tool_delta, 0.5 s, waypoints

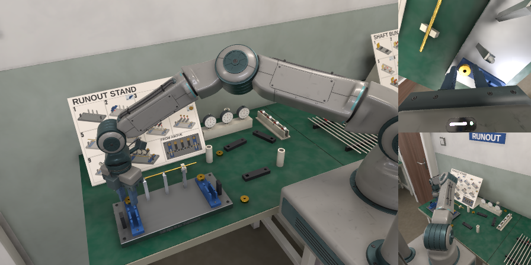R -245 620 610, 0 100 0, 87 0 -50, 34. Base. Camera 668, -3 55 84, 100 6 0

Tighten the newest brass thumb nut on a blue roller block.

R500500500500500362500 B500500500
